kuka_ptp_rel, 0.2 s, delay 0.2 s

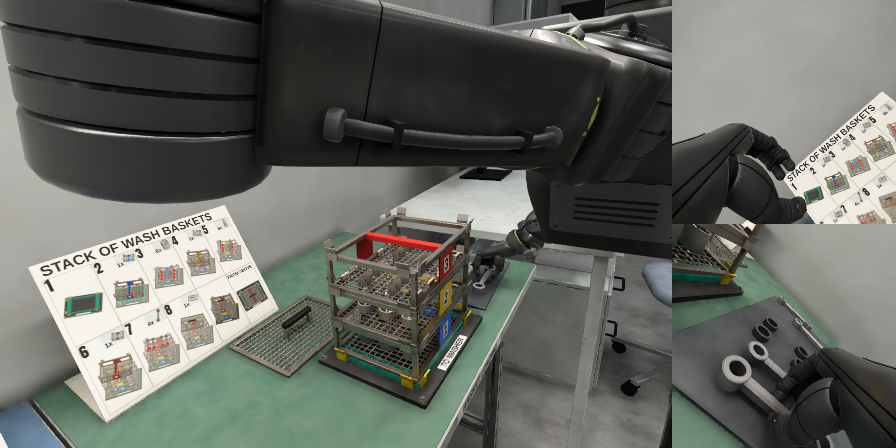R joints 27 86 -98 118 -47 -41 127, 301 -366 25, 18 1 -98, 98 4 18, 8, tips 12 29 104, 20 49 105, 5 49 105, -8 34 52, -17 33 48. L joints 111 71 -98 119 54 -60 60, 560 278 435, 37 0 -93, -93 0 -37, 26, tips 13 -20 104, 20 -58 106, 5 -58 105, -8 -34 56, -18 -33 50. Torso joints 859. Base. Camera 44 579 502, 59 -75 -31, -80 -59 -8

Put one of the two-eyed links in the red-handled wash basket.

R: PTP_REL {A1 2.86, A2 3.37, A3 5.60, A4 3.49, A5 14.20, A6 6.63, A7 -14.33}
R: GRIP(0.0)
R: SET_ring({ring_x 0.1, ring_y -0.1, ring_z -2.1})
R: SET_little({little_x -0.4, little_y 0.0, little_z -2.0})
L: PTP_REL {A1 -0.04, A2 -0.12, A3 -0.02, A4 -0.13, A5 -0.01, A6 0.03, A7 0.00}
L: GRIP(25.4)
